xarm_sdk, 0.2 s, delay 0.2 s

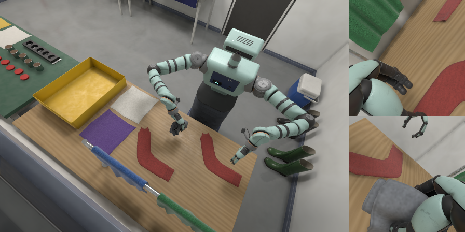R 539 -122 936, 5 12 -99, 40 91 13, 23, tips 13 22 105, 18 57 105, 4 57 105. L 565 246 952, 0 0 -100, -97 26 0, 40, tips 13 -13 104, 18 -66 106, 3 -66 106. Base. Camera 1013 -14 1832, -50 -16 -85, -46 88 10
right.set_servo_cartesian([538.7, -121.6, 936.0, 172.5, -0.3, 156.3])
right.set_gripper_position(243)
right.move_thumb(12.7, 21.6, 104.8)
right.move_index(17.7, 57.3, 105.4)
right.move_middle(3.5, 57.3, 104.9)
left.set_servo_cartesian([564.7, 245.5, 951.8, -180.0, 0.0, -104.9])
left.set_gripper_position(427)
left.move_thumb(12.7, -13.0, 104.3)
left.move_index(17.9, -66.0, 105.5)
left.move_middle(3.3, -66.0, 105.5)
base.move(0.0, 0.0, 0.0)

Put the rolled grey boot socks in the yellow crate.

right.set_servo_cartesian([523.4, -157.5, 959.3, 173.3, -0.7, 141.6])
right.set_gripper_position(217)
right.move_thumb(13.0, 23.3, 104.6)
right.move_index(17.6, 55.9, 104.9)
right.move_middle(3.5, 55.8, 104.3)
left.set_servo_cartesian([564.9, 245.5, 951.6, -180.0, 0.0, -104.8])
left.move_thumb(12.4, -12.4, 104.7)
left.move_index(17.9, -65.4, 105.0)
left.move_middle(3.3, -65.9, 105.0)
base.move(0.0, 0.2, 0.0)
